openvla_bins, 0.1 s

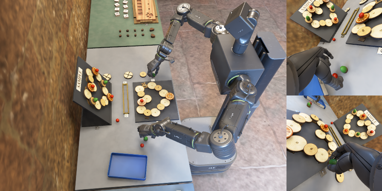R 66 -132 1572, 0 60 80, -82 45 -34, 15, tips 14 23 104, 20 50 105, 5 52 106, -8 35 47, -18 35 43. L 16 215 1333, 0 60 80, 90 34 -25, 41, tips 13 -2 98, 13 -76 99, 5 -37 62, -8 -34 55, -18 -33 49. Base. Camera 1259, 1 -60 -80

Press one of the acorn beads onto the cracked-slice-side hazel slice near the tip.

134 140 122 128 128 128 0 128 128 128 128 128 128 128 128 128 128 128 128 128 128 128 128 128 128 128 128 128 132 128 128 128 128 128 128 128 128 128 128 128 128 128 128 128 128 128 128
